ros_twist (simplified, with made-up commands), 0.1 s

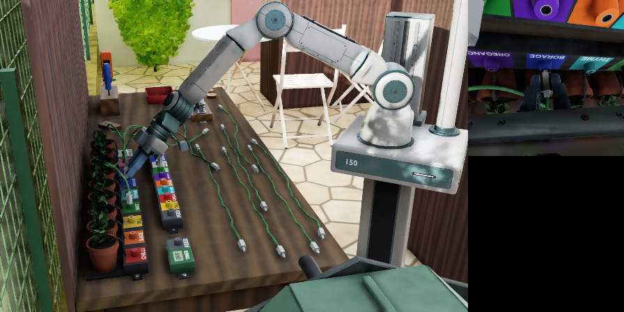R 482 -612 64, 55 -41 -73, 60 80 0, 15. Base. Camera 1598 255 699, -83 -40 -39, -44 90 0

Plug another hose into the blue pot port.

twist: {linear: {x: 0.002, y: -0.004, z: -0.023}, angular: {x: 0.00, y: 0.00, z: 0.00}}
gripper: {position: 0.000}
cmd_vel: {linear: {x: 0.000, y: 0.000}, angular: {z: 0.00}}
